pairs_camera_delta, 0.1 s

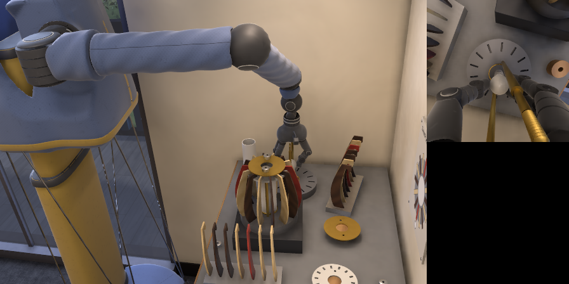R 306 81 1701, 10 86 51, -99 8 6, 30, tips 0 -26 176, 15 27 178, -15 27 178. Base. Camera 1071, -10 -86 -51

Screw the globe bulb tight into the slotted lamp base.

position x=+1 y=+1 z=-1 rotation rx=+1.6 ry=+17.1 rz=+10.3 grip=-15 thumb thumb_x=+0 thumb_y=+8 thumb_z=-2 index index_x=+0 index_y=-7 index_z=-2 middle middle_x=+0 middle_y=-5 middle_z=-2 | base forward=+0 left=+0 turn_left=+0.0
